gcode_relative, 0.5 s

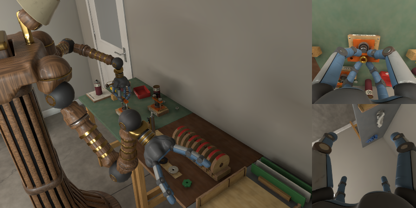R 369 -832 431, 37 -73 -57, 39 -44 81, 195, tips 0 -110 179, 109 0 179, 0 109 179, -109 0 179. L 548 330 143, 1 -2 -100, -81 59 -1, 32, tips 0 27 178, 26 3 177, -3 -24 178, -25 -3 177. Base. Camera 14 -1404 1131, 36 78 -51, 89 -46 -7

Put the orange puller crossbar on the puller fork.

T2 G91 G1 X0.7 Y0.0 Z-10.2 A0.0 B0.0 C0.0 S16.3
T2 M100 (thumb) 0.0 -1.2 -0.2
